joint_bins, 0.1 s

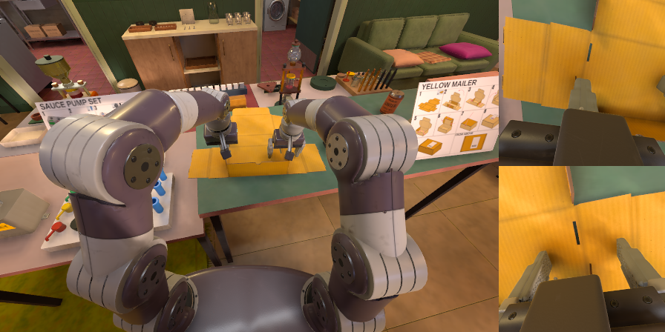R joints -8 14 19 86 -3 47 7, 531 -139 20, 24 2 -97, 6 -100 0, 94. L joints -16 10 7 96 -6 49 24, 496 72 76, 30 1 -95, 6 -100 1, 0. Torso joints 423. Base. Head 0 49. Camera 35 -17 525, 65 1 -76, 0 -100 -1

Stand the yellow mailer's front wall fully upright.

126 114 138 144 116 95 140 255 128 128 128 128 128 128 128 1 128 128 128 128 128 128
